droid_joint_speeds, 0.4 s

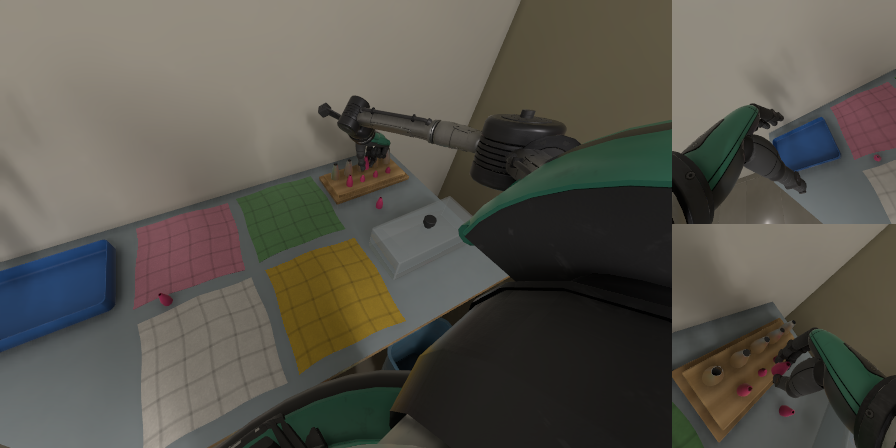R joints 61 54 -70 66 39 -78 93, 549 -504 96, -2 1 -100, 27 -96 -1, 13, tips 15 32 125, 24 61 126, 6 59 125, -10 43 56, -22 41 52. L joints 54 26 -14 102 30 -109 18, 546 241 376, 0 0 -100, -100 0 0, 96, tips 15 12 123, 21 -106 124, 4 -106 125, -13 -107 122, -28 -104 102. Torso joints 359. Base. Head -36 49. Camera 77 -45 593, 52 -38 -77, -58 -81 2

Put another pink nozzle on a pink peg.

[0.00, -0.11, -0.13, -0.20, 0.00, 0.16, 0.06, 1.00, 0.000, 0.000, 0.000, 0.000, 0.000, 0.000, 0.000, 0.000, 0.000, 0.000, 0.000, 0.000, 0.000, 0.000, 0.000, 0.00, 0.00, 0.00, -0.01, 0.00, 0.00, 0.00, 0.00, 0.000, 0.000, 0.000, 0.000, 0.000, 0.000, 0.000, 0.000, 0.000, 0.000, 0.000, 0.000, 0.000, 0.000, 0.000, 0.000, 0.000, 0.000, 0.000, 0.00, 0.00]
